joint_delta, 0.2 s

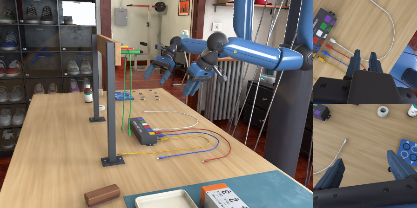R joints 27 -12 108 33 -69 116, 465 -285 131, 61 26 -75, 50 -86 11, 94. L joints -19 -8 112 17 -81 -49, 422 29 142, 25 -40 -88, -92 -39 -9, 22. Torso joints 761. Base. Camera 877 984 407, -31 -91 -29, -95 31 3

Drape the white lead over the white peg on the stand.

L444478458498569546500 B500500500
